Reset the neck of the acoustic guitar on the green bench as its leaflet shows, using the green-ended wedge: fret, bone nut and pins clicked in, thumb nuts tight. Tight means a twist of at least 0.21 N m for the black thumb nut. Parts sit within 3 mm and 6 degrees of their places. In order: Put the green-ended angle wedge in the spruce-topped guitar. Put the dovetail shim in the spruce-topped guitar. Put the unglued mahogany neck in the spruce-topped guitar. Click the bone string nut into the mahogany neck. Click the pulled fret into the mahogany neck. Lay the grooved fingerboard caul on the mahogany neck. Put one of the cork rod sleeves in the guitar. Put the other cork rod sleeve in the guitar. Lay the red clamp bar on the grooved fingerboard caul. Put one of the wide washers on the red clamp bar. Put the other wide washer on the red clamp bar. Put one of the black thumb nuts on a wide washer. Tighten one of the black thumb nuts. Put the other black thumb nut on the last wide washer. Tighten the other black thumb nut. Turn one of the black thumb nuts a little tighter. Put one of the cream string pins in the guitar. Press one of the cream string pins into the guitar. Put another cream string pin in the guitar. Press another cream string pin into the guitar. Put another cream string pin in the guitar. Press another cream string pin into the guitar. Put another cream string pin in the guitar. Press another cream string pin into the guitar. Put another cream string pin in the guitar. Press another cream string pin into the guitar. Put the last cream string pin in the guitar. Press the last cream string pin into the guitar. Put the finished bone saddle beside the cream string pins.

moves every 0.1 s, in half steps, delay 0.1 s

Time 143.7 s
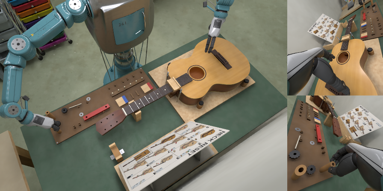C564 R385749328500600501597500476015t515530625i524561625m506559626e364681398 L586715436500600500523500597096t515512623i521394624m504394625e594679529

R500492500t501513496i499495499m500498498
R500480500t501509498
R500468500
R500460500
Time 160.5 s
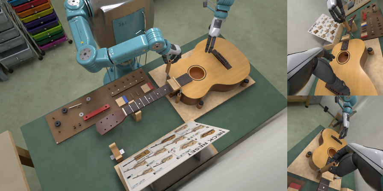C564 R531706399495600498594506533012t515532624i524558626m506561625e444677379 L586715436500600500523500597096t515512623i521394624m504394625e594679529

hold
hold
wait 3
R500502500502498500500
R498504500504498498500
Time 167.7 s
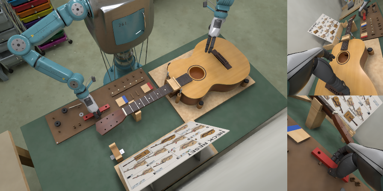C564 R433766356500600499552500415023t515528624i524567625m506565625e360685402 L586715436500600500523500597096t515512623i521394624m504394625e594680529

Rt500499500i500496500m500498500
Ri500495500m500500499
R500498500t501505499i499499500m500497499
R500486500t501512497i499498499m500495498
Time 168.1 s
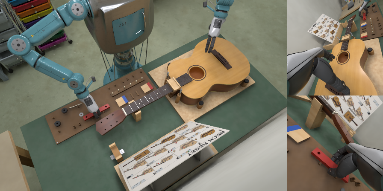C564 R433766356500600500552500415022t515527625i524563626m506564625e360685402 L586715436500600500523500597096t515512623i521394624m504394625e594680529

R500474500t502518495i499496498m500492497
R500464500i499493498
R500464500m499492497
R500476500
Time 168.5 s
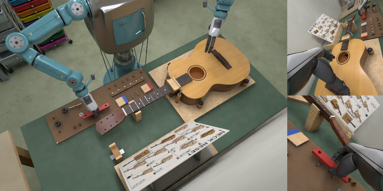C564 R433760356500600499552499415019t515530624i524564625m507564625e359682404 L586715436500600500523500597096t515512623i521394624m504394625e594680529

Ri499493498
Rt501515496
hold
R502498500
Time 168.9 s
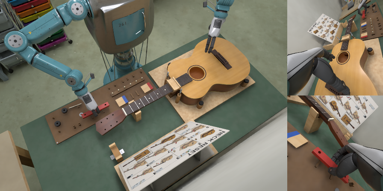C564 R433759356500600499552499415019t515530624i524564625m506564625e359681404 L586715436500600500523500597096t515512623i521394624m504394625e594680529

R518484505500492500500
R539466511500484500500
R559446516500474500500
R575434521500468500500
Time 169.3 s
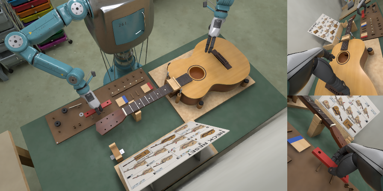C564 R440752358500600499561499421019t515530624i524564625m506564625e360682402 L586715436500600500523500597096t515512623i521394624m504394625e594680529

R582428524500464500500e530506468
R586428524500462500500
R592436525500460498500
R598452529500458498500
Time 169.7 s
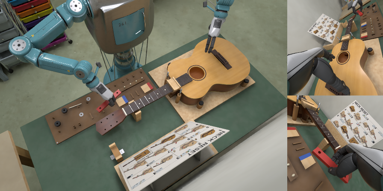C564 R459738363500600499581499441019t515530624i524564625m506564625e368684394 L586715436500600500523500597096t515512623i521394624m504394625e594679529

R604466530500456498500
R608476530500454500500
R608480530500452500500t500515496m500492497
R608480530500452498500e599510457
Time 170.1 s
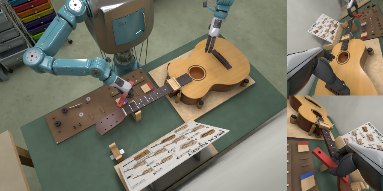C564 R479732368501600499594499467019t515530624i524564625m506564625e381689386 L586715436500600500523499597096t515512623i521394624m504394625e594679529

R608478530500454498500
R608478530500454498500
R608480532500452498500
R608480532500452498500
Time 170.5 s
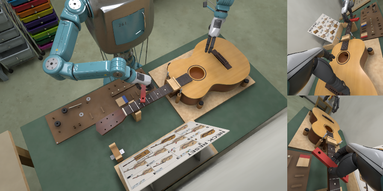C564 R505727375502600501600498506019t515530624i524564625m506564625e409691377 L586715436500600500523499597096t515512623i521394624m504394625e594680529

R608480530500454498500
R608480530498454498500
R606482530498454498500
R598486527500456498500
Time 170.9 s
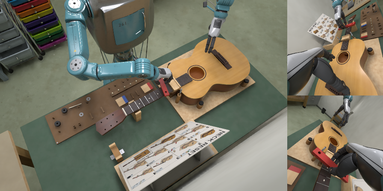C564 R528724382502600501592498540019t515530624i524564625m506564625e437689378 L586715436500600500523499597096t515512623i521394624m504394625e594680529

R575500521500468498500
R549512514498480498500
R522512506498490498500
R506504500
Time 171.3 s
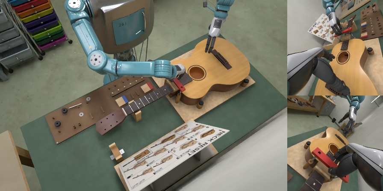C564 R539725385502600502583497556019t514530624i524564625m506564625e452688384 L586715436500600500523500597096t515512623i521394624m504394625e594680529

hold
hold
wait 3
R500502500500502502500
R500504502498504502500e498492498
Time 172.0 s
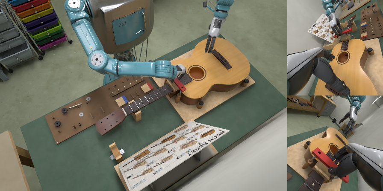C564 R539725385502600501583497555019t514530624i524564625m506564625e452689384 L586715436500600500523500597096t515512623i521394624m504394625e594680529

R500506502498504502500
R500504502498504500500
R500510502
R500514500
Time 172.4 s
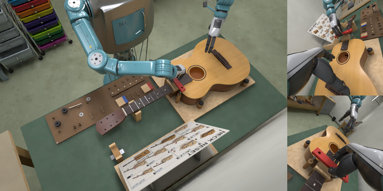C564 R539726385502600500585498553019t514530624i524564625m506564625e451688383 L586715436500600500523500597096t515512623i521394624m504394625e594679529

R500522500
R500528500
R500532500
R500530500
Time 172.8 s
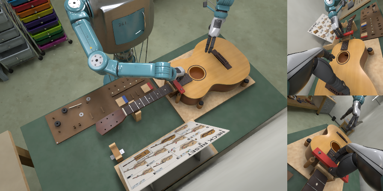C564 R539732385502600500585498553019t514530624i524564625m506564625e451691384 L586715436500600500523500597096t515512623i521394624m504394625e594679529

R500518500
R500506500
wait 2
R500502500t500507498i500497499m500496498
R500500500t499500500i500499500m500499500
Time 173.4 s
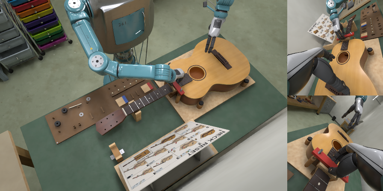C564 R539734385502600500585499553019t514530624i524564625m506564625e451692384 L586715436500600500523500597096t515512623i521394624m504394625e594679529

Rt500499500i500501500m500501500
Rt500498500i500502500m500502500
R500492500t500498500i500503500m500502500
R500484500t500497500i500503500m500503500
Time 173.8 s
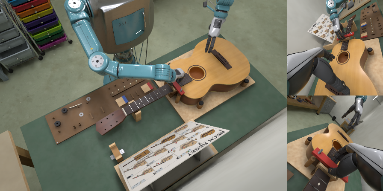C564 R539734385502600500585499553023t514528624i524566625m506566625e451692384 L586715436500600500523500597096t515512623i521394624m504394625e594679529

R500482500t500495500i500504500m500504500
R500488500t501496500
hold
Rm500501500
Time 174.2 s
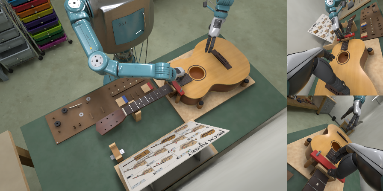C564 R539731385502600500585498553030t514524624i524569625m506569625e451691384 L586715436500600500523500597096t515512623i521394624m504394625e594679529

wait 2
Rt500499500i500502500
Rt500492502i499511502m499491494
Rt500479502i497523502m499478478
Rt500470499i493529499m499474459
Rt501474497i495524496m499482460
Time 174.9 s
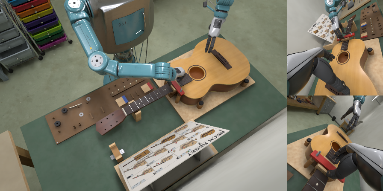C564 R539731385502600500585498553040t515515626i523581628m507560618e451691384 L586715436500600500523500597096t515512623i521394624m504394625e594679529

Rt500482496i496515496m500495472
Rt500491498i496507498m501499490
Rm501500495
Rt500499500m501500497
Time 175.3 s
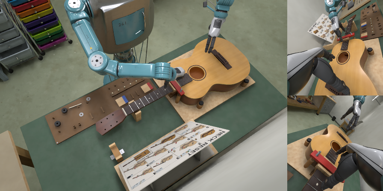C564 R539731385502600500585498553072t515488623i517606624m505543578e451691384 L586715436500600500523500597096t515512623i521394624m504394625e594679529

hold
hold
R476496498500502502500
R450492496500504502500t500503501i500492502
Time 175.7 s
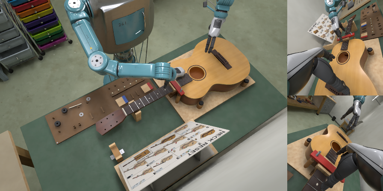C564 R539731385502600500585499553072t515488623i515606624m506544575e449691383 L586715436500600500523500597096t515512623i521394624m504394625e594679529

R422492492500506500500t500508502i500487502
R404494493502506500500t500511501i500484498e398504469
R394504492502506500500t500511501i500488495
R392516492502506502500t500510499i500489488
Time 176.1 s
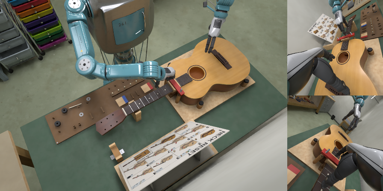C564 R522730384502600500587499549055t515497625i515590624m506544575e429693377 L586715436500600500523500597096t515512623i521394624m504394625e594680529

R392526492502506502500t500509494i501488485
R394534492502506502500t500511487i501489487
R396538492500506502500t501511483i501490493
R398540493500506502500t501510486i501492498
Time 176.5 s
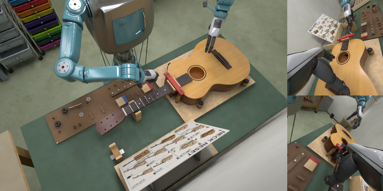C564 R499736383501600500589499545034t516510617i516576608m506544575e405696379 L586715436500600500523500597096t515512623i521394624m504394625e594680529

R398540493502506500500t501511493i501495500e398496527
R396538492502506500500t500509498i500499500
R396538490500506502500t500503499i501495499m500500499
R396538492500506502500t500498500i500499500
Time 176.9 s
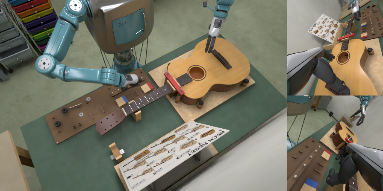C564 R477744381501600500591499540020t516522607i517570608m506544575e384695386 L586715436500600500523500597096t515512623i521394624m504394625e594679529

R398538493502506502500t500501499
R398538493502508502500t500502500
R398538491500508502500t501505500
R396538492500506500500t501504499i501495498m500500499
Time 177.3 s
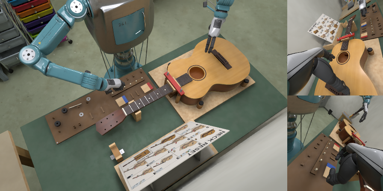C564 R455752380500600500593500535018t516523606i517568607m506544574e367689396 L586715436500600500523500597096t515512623i521394624m504394625e594679529

R396538492500506500500t501502500i499500500m500500501
R398538491500506502500t500502499i500498499m499500500
R400538491500506502500t500500501i500503501m500500501
R406536493500506502500i500502501
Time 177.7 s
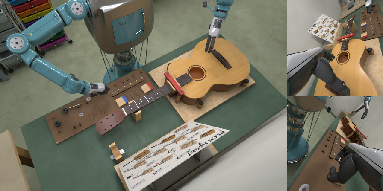C564 R433760378500600500595500531014t517526606i517567607m506544574e358680405 L586715436500600500523500597096t515512623i521394624m504394625e594679529

R424528494
R448518496500504500500t500499500
R474510498
R490504499
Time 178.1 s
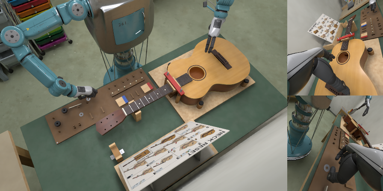C564 R419765377500600500596500528015t517526607i517569608m506544574e355676408 L586715436500600500523500597096t515512623i521394624m504394625e594679529

hold
hold
hold
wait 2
R502518502500498500500
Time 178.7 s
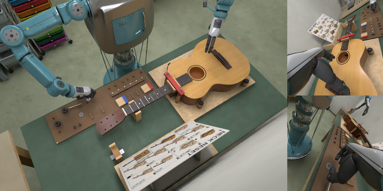C564 R418765377500600500596500528016t517525606i517569608m506544574e355676408 L586715436500600500523500597096t515512623i521394624m504394625e594679529

R502536502
R500540502
R500532500
R500518500
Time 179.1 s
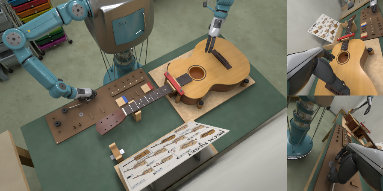C564 R419772378500600500596500529016t517525606i517569608m506544574e357680406 L586715436500600500523500597096t515512623i521394624m504394625e594679529

hold
hold
Rt500503500i500498501
Rt500505500i500496501
hold
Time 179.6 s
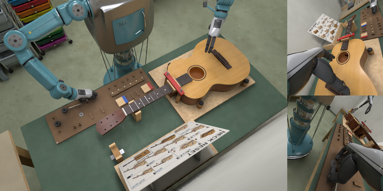C564 R419773378500600500596500529014t517526606i518568607m506544574e357681406 L586715436500600500523500597096t515512623i521394624m504394625e594679529

Ri500495501
Rt500502500i500495500
hold
Rt500498500i500499500
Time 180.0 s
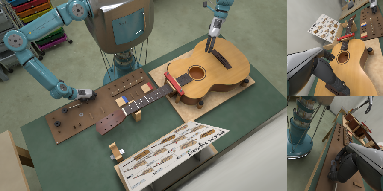C564 R419773378500600500596500529008t517530607i518563608m506544574e357681406 L586715436500600500523500597096t515512623i521394624m504394625e594679529

Rt500500499i500498499m500500498
Rt500501499i500497499m500500497
R498500500t500503499i500496499m500500497
R498496500502500500500m500500497
R500488500i501496499m500500497
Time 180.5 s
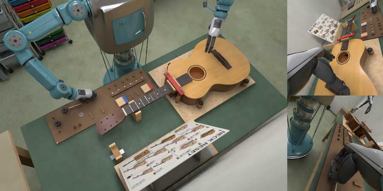C564 R419773378500600500596500529008t517530607i518562608m507544571e357681406 L586715436500600500523500597096t515512623i521394624m504394625e594679529

R500478500m500500497
R500472500t500503498m500500497
R500474500
R500484500m500500497
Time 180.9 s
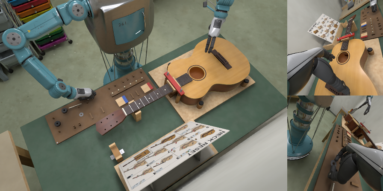C564 R419768378500600500596500529008t518530607i518563608m507544568e356678407 L586715436500600500523500597096t515512623i521394624m504394625e594679529

hold
hold
hold
R516488499
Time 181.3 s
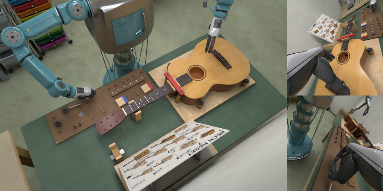C564 R419767378500600501596500529008t518530607i518563608m507544565e356677407 L586715436500600500523500597096t515512623i521394624m504394625e594679529

R538474499500502500500
R566466499500506500500
R586466496500508500500
R601466495500508498500
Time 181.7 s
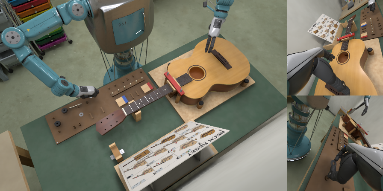C564 R426763378500600501596500527008t518530607i518563608m507544565e357679406 L586715436500600500523500597096t515512623i521394624m504394625e594679529

R605464496500508498500
R604464498500508500500e543536459
R602464497500508500500e551532456
R605464496500508498500e559532454
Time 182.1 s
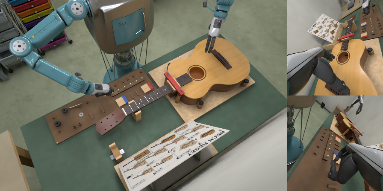C564 R451754376500600501598500521008t518530607i518563608m507544565e367688396 L586715436500600500523500597096t515512623i521394624m504394625e594679529

R603466495500508498500
R602466497500510498500
R604464498500510498500
R605464496500508500500
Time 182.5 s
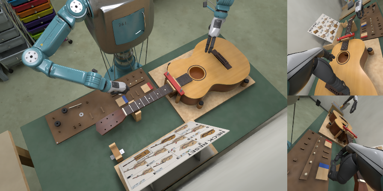C564 R473747375501600501599499514008t518530607i518563608m507544565e383695386 L586715436500600500523500597096t515512623i521394624m504394625e594679529

R603464495500508500500
R602466497500508498500
R604468498500508498500e596498473
R604470498500508498500
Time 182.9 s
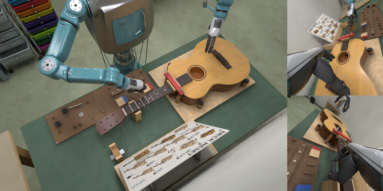C564 R495740374501600502600499509008t518530606i518563608m507544565e403697379 L586715436500600500523500597096t515512623i521394624m504394625e594679529

R605472496500508498500
R605472496500508498500
R605472496498508498500
R606474498498508498500
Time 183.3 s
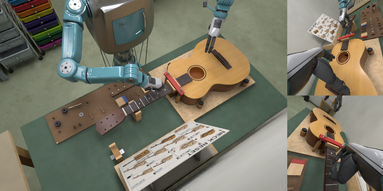C564 R517733373501600502600498503008t518530606i518563608m507544565e425695377 L586715436500600500523500597096t515512623i521394624m504394625e594679529

R604474498500510498500
R603476495500510498500
R595482495498508498500
R568498497
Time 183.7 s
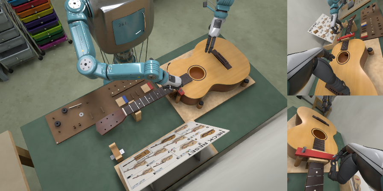C564 R540728373502600503600498496008t518530606i518563608m507544565e447690382 L586715436500600500523500597096t515512623i521394624m504394625e594679529

R540514497498502500500
R516514497
hold
hold
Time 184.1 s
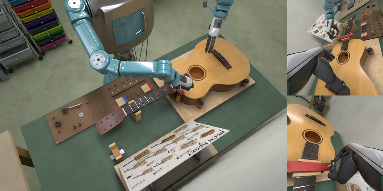C564 R547729372502600502600498495008t518530606i518563608m507544565e453690385 L586715436500600500523500597096t515512623i521394624m504394625e594679529

R500500500500502498500t500502499i500495497m500501499
hold
R500500500500500500500
Rt500501499i501496498
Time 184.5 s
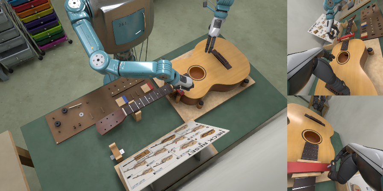C564 R547729372503600502600497494008t518530607i518562608m507545564e452690384 L586715436500600500523500597096t515512623i521394624m504394625e594679529

R500500500i501497499m500499502
hold
Rm500499503
hold
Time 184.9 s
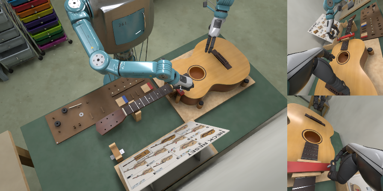C564 R547729372502600502600498494008t518530607i518562608m507544566e452690384 L586715436500600500523500597096t515512623i521394624m504394625e594679529

R500504500500500504500
R500506500500500506500
R502506500497500508500
R500506498497500508500
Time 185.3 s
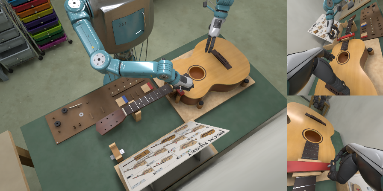C564 R547730372500600502600501494008t518530607i518562608m507544568e454690385 L586715436500600500523500597096t515512623i521394624m504394625e594679529

R500508498
R500510500
R500516500
R500520500
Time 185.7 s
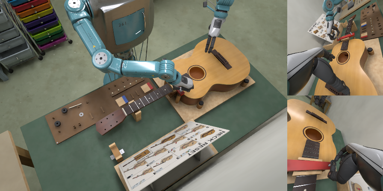C564 R547732372497600501600503494008t518530607i518562608m507544568e455690386 L586715436500600500523500597096t515512623i521394624m504394625e594679529

R500522500e500502500
R500522500
R500514500
hold
